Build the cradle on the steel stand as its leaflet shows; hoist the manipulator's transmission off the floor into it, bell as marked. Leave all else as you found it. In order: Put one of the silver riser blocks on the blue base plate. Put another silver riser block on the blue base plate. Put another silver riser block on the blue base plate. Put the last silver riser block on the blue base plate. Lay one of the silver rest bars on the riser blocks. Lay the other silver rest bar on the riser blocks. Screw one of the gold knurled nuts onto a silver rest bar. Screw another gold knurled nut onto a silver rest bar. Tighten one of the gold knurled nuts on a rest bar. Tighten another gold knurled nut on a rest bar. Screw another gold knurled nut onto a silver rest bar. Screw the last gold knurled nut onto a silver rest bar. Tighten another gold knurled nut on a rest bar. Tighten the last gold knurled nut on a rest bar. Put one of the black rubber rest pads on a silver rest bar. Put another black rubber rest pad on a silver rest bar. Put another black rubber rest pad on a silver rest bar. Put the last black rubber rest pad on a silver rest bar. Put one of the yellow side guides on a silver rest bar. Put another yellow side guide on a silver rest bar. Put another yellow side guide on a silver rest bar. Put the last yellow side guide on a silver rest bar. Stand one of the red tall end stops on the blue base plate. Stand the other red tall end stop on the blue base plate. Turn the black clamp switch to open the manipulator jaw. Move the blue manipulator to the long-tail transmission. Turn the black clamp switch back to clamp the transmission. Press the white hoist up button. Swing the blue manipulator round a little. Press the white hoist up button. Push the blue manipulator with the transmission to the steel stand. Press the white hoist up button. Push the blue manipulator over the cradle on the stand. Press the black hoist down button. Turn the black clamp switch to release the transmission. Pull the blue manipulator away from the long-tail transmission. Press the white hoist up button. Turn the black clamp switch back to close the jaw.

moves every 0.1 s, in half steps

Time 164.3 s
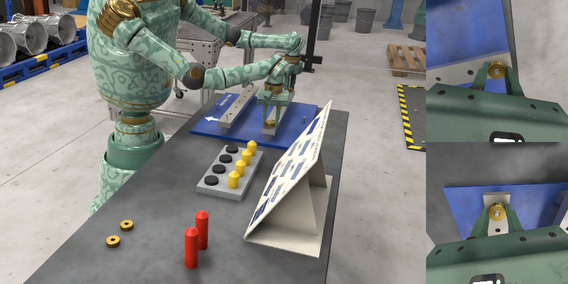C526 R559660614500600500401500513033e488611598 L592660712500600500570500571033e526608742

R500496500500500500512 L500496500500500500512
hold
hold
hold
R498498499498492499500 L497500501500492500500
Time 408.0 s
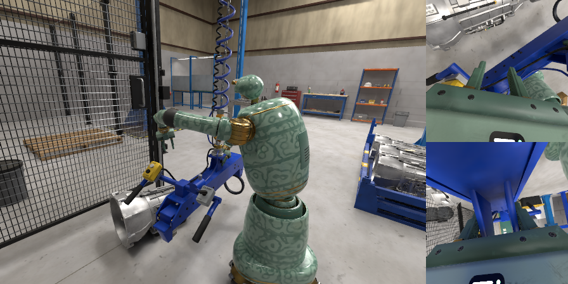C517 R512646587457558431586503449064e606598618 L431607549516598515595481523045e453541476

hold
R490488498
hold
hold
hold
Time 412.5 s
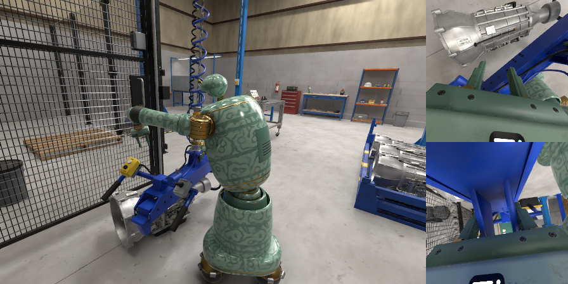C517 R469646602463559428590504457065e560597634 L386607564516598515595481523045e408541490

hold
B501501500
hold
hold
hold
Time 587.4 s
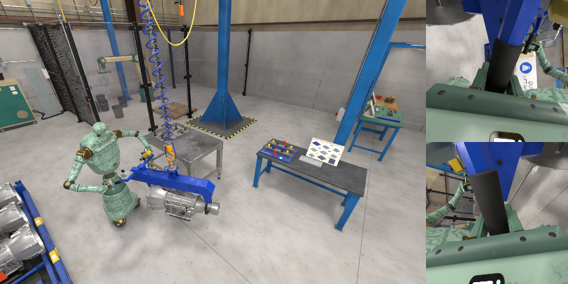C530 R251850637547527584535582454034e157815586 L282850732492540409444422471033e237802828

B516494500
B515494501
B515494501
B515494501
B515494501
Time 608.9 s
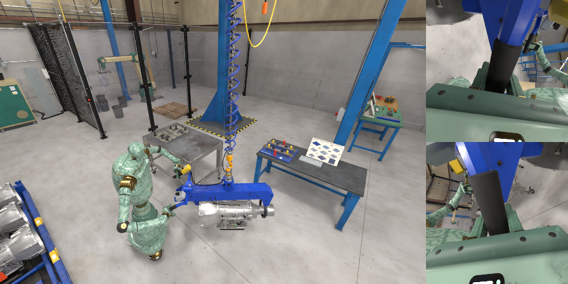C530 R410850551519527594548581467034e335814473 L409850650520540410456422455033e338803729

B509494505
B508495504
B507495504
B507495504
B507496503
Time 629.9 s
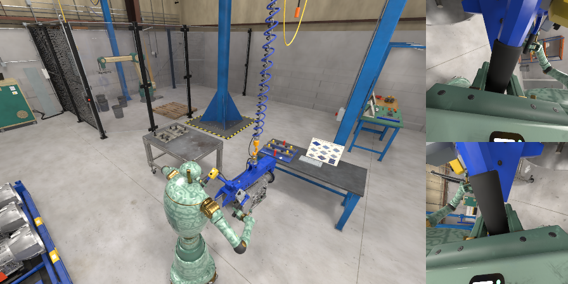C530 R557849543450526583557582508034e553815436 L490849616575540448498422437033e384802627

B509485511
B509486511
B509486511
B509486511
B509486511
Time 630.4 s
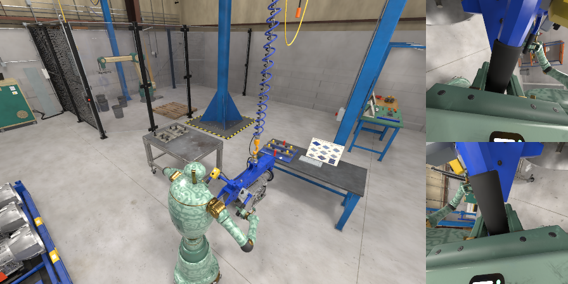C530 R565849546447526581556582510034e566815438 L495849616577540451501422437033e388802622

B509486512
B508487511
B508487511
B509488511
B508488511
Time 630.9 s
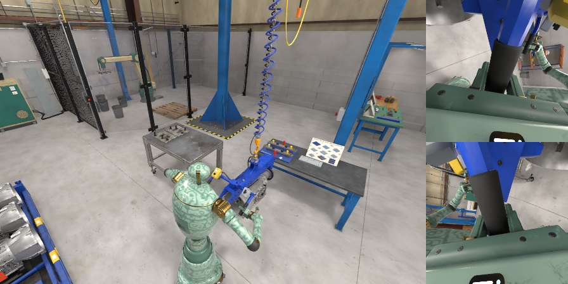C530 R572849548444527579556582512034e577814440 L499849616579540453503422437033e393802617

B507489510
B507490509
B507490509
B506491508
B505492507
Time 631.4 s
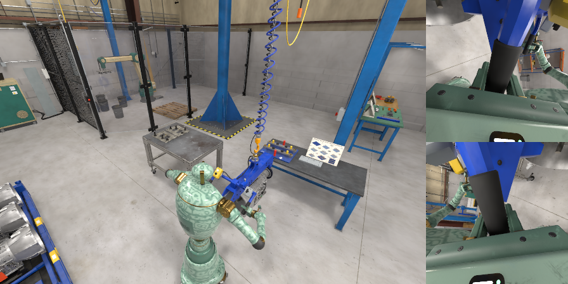C530 R577849550441527577556582514034e586814443 L503849616580540456505422437033e396802614

B504493506
B504494505
B503495504
B502496502
B502497502
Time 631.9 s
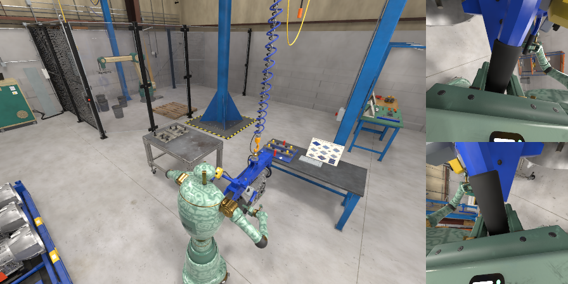C530 R580849552439526575555582516034e591815445 L504849616581541458507422437033e397802612

hold
hold
hold
R500500504500500500500 L500502504
hold
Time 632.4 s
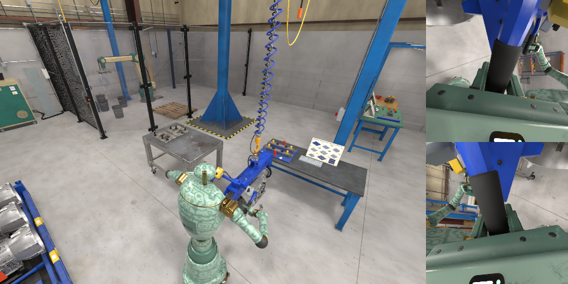C530 R580849552440526575555582515034e591814445 L505849616581540458507422437033e398802611

hold
hold
hold
hold
hold
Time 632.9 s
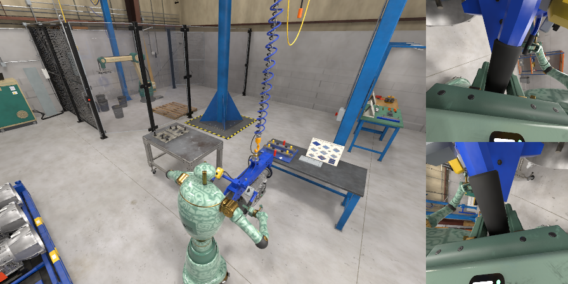C530 R580849551440527576555582515034e591814444 L505849616581540458506422438033e398803612

hold
hold
L496500504
R502502512
R502500514 L494498506
R502500516 L494496506
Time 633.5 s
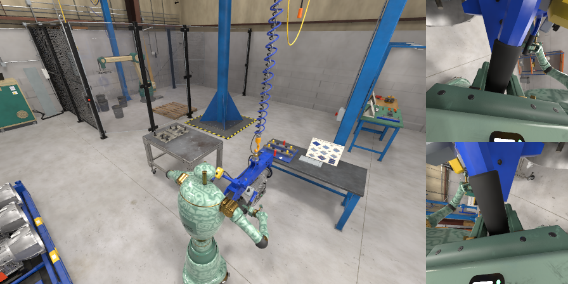C530 R580849551440527576555582515034e591814444 L505849616581540458506422438033e398802612

R502498518500498502500 L494496510
R502496520 L494494510500498502500
R502496522 L494492512
R502496524500498502500 L494492512
R500496524 L492492514
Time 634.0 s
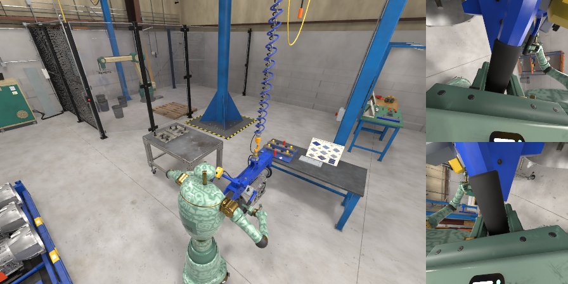C530 R579849553440527575555582515034e592815446 L504849618581540458506422438033e398802612

R500498524 L490494512500496502500
R498498524 L490494512
R498500522502498502500 L488496510
R498500522 L486496508
R496502520 L486498508
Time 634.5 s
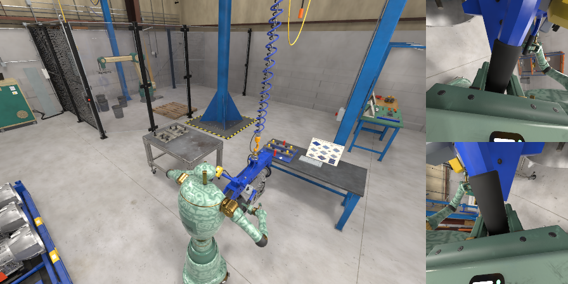C530 R579849556439526575554583515034e592817448 L503848621581541458507422437033e398802612

R496502520 L486498506
R496502520502498500500 L486498506
R498502520 L488498506
R500502518 L488500506
R500502518
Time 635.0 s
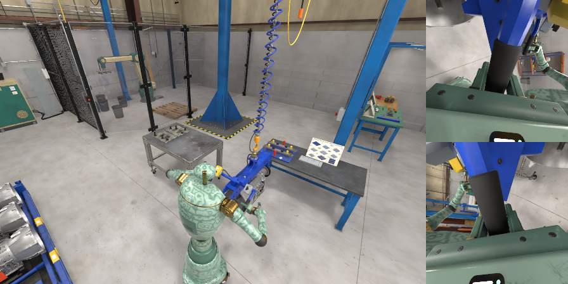C530 R577849558439526575554583516034e592818450 L502848622581541459507422437033e398801612

L490500504
L490500502
R502500512 L490500500
R502500508 L492500496
R504498506500498500500 L492500492
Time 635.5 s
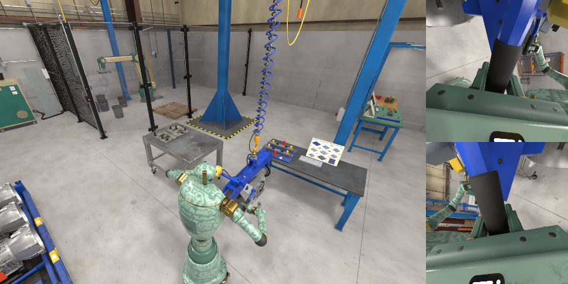C530 R577849558438526574554583516034e592818450 L502848623582541459507422437033e398801612

R504498502 L494500488
R504498498 L494500486
R504496496 L496498484498498502500
R506496494 L496498482
R508496492500500500500 L498498482
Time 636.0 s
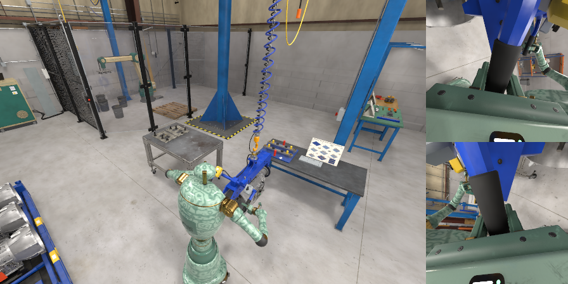C530 R579848556438526574554583516034e592816448 L502848619582540460508422438033e396801611

R508496492 L500498482
R508496492500500500500 L500500482
R508496492 L502500482498500500500
R510498492500498498500 L502500482
R508498492 L502500482
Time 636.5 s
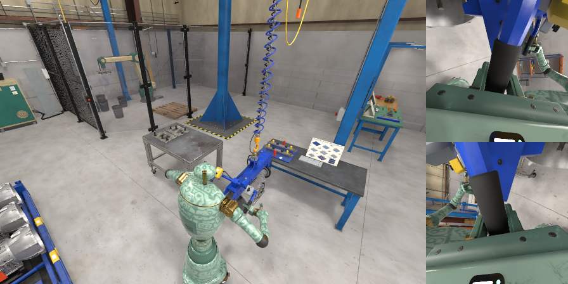C530 R580847552438527574554583516034e592813445 L504848615583540460508422438033e396801611

R506498492 L500500484
R504498494 L498498484
R504498494 L498498486
R502498496500498500500 L496498488
R502498498 L496498490
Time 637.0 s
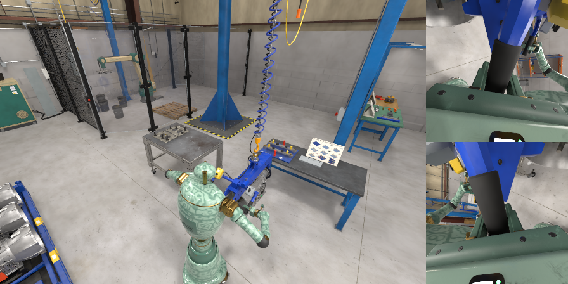C530 R582847549438527573554583515034e593811443 L505848612583540460508421439033e396801610

hold
hold
hold
hold
L496500496
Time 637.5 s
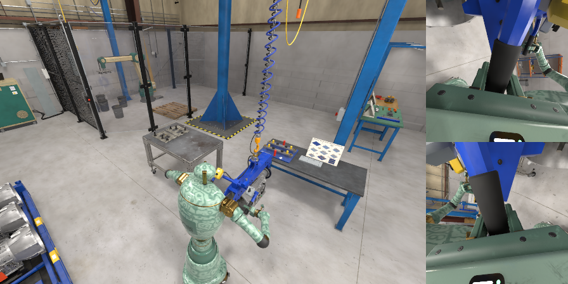C530 R582847549437527573554583515034e593811443 L505847611583540460508421439033e395801610

hold
hold
hold
hold
hold
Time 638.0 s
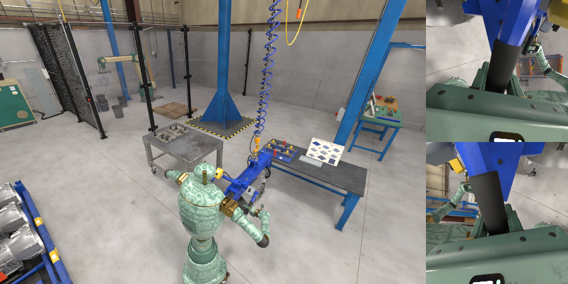C530 R582847549437527573554583516034e593812444 L505847611583540460509421439033e395800610

hold
R500498498
R498498496
R498498496500502498500 L498500496
R496498494 L498500494
R496496492e492502490 L498500494498502500500
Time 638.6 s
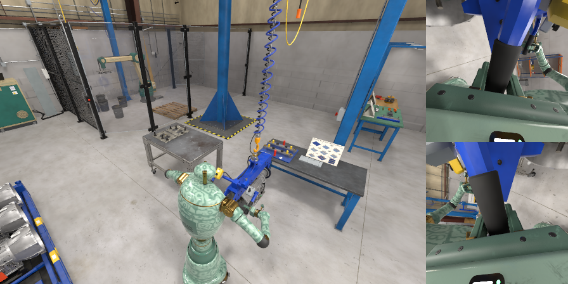C530 R582847548438527573554583515034e593811443 L505847611583540460508421439033e395800610

R494496490498502500500e490504488 L496500492
R492496490
R494496490 L498500494
R496496492500500500500 L498500494
R498498494500500500540 L500500496500500500540
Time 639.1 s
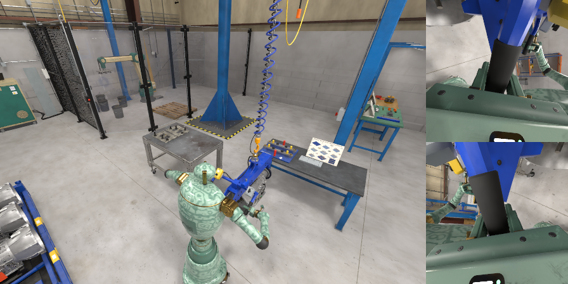C530 R581846547439528574555583514034e591811440 L504847609582539459507421439033e395800610

R498498498500500500540 L500500498500500500540
R498498500500500500533 L500500500500500500540
L500500500
R504498496 L494498502
R522490484496498496500 L470488510496502494500
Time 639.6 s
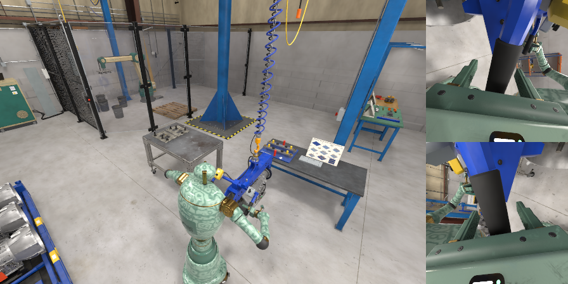C530 R581846546439528574555583514076e591810440 L504847609582539459507421439075e395800610

R540480470492496494500e506480490 L446476518492502488500e470478482
R546476460e494492486 L438472524494502490500e466474480
R542480458e488498484 L440474526e470474482
R524488474e492500490 L464486516
hold
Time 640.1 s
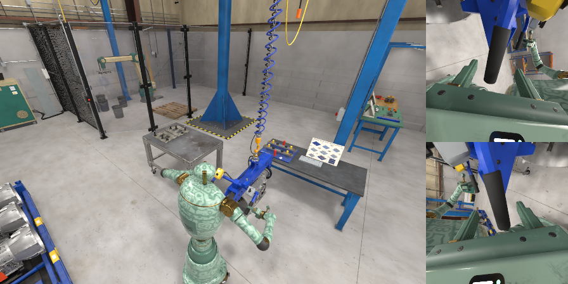C530 R591841537438532572557581512076e590807436 L490841615584533456502418442075e387793606

R502500500 L500498502
hold
hold
hold
hold
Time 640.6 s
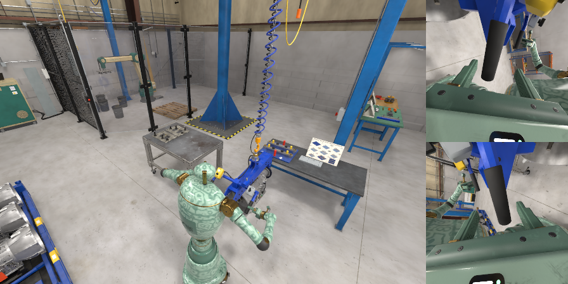C530 R592841537438532572557582512076e590807436 L490841615584533456502418443075e387793606

hold
hold
hold
hold
hold
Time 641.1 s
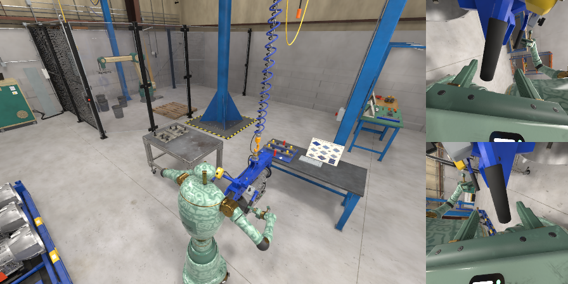C530 R592841537438532572557582512076e590807436 L490841615584533456502418443075e387793606

hold
hold
hold
hold
hold
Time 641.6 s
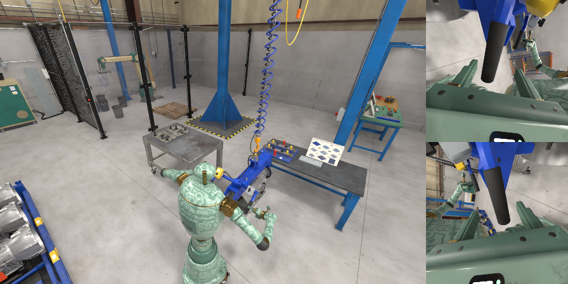C530 R592841537438532572557582512076e590807436 L490841615584533456502418443075e387793606

hold
hold
hold
hold
hold
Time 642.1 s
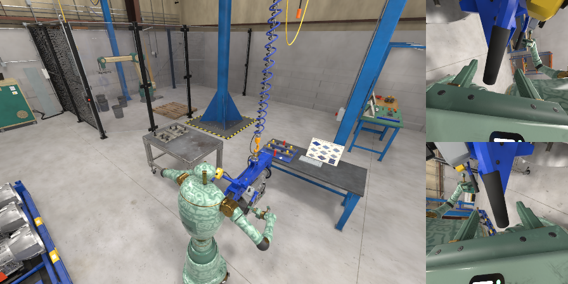C530 R592841537438532572557582512076e590807436 L490841615584533456502418443075e387793606

hold
hold
hold
hold
hold
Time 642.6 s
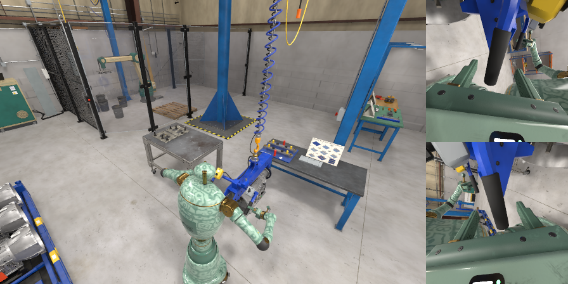C530 R592841537438532572557582512076e590807436 L490841615584533456502418443075e387793606

hold
R500496500 L500496500
R500490498e498494500 L500490500e498500494
R498482498e496490502 L500482498e498496490
R498476498e494484502 L498478498e498490490
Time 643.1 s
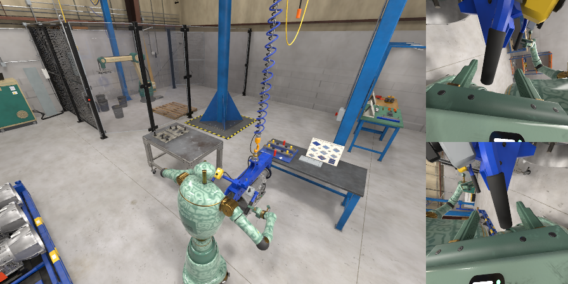C530 R592838537438532572556582512076e590806436 L490838615584533456502418442075e387793605

R500472500e496478502 L498472500e498484490
R500466500e496472502 L500466500e500478490
R500458500e496466502 L500458500e500472490
R500454500e498462500 L500452500e498468492
R498450500e500460498 L500450498e496466494
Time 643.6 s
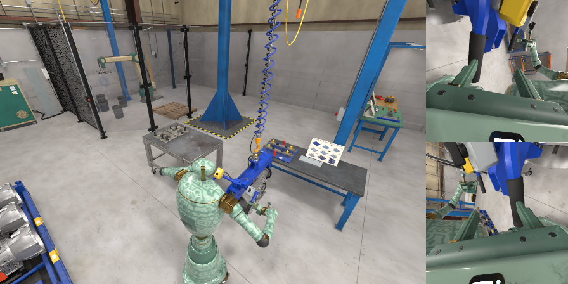C530 R592827537438532572557582512076e589797436 L490827615584533456502418443075e387786603

R500450500e500460498 L500452500502500498500e498466494
R500458498e498464500 L500458500e500470492
R500464498e496468502 L498462500500500500500e500472494
R500462500e498466502 L500460500e500470494
R498460500e498464502 L500460498e500470496
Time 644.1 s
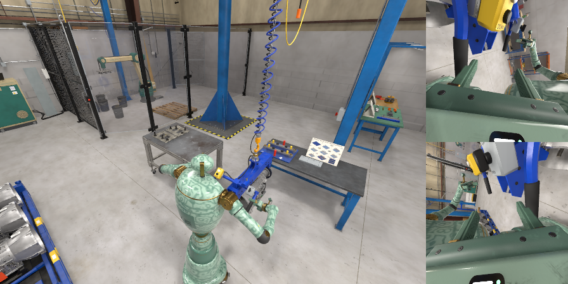C530 R592815537438532572557582512076e588787436 L490815615584532456501419442075e386777601

R500460500e498464502 L500462500e502470496
R500460500e498464502 L500460500e502468496
R500462500e498464502 L500462500e502468496
R500460500e498462502 L500460500e500466496
R500460500e498462502 L500460500e500466496
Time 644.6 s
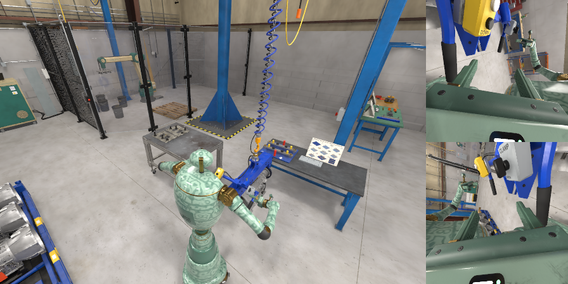C530 R592804537438532572557582512076e588777436 L490804615584532456501418442075e386768600

R498458498e498462500 L498458500e500466496
R498458500e498462500 L500458500e500466496
R500462500e500464502 L500462498e502466496
R500462500e500462502 L500462498e502466496
R500462500e498462502 L500462500e502466496
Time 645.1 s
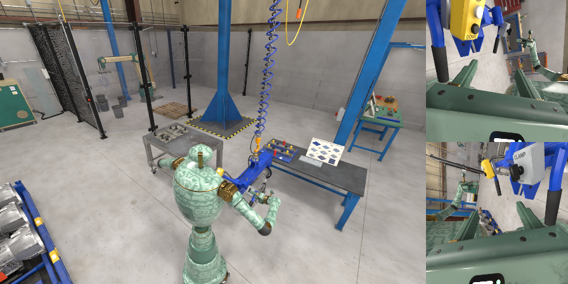C530 R592793537438532572557582512076e587766437 L490793615584532456501418442075e387759599

R500458500e498460502 L500458500e502464498
R500458498e500460502 L500458500e500464498
R500460498e500462502 L498460500e500464498
R500458500e500462502 L498460500e500464498
R500458500e500462502 L500460500e502464498
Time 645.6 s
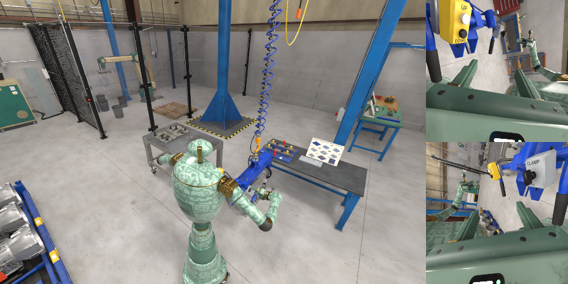C530 R592781537438532572557582512076e587755437 L490782615584532456501419442075e387748598

R500462500e500462502 L500462500e502466498
R500460500e500462502 L500458498e500464498
R500460500e500462502 L500460498e500464498
R498460498e500462500 L500460500e502464498
R498462498e500462502 L500462500e502466498
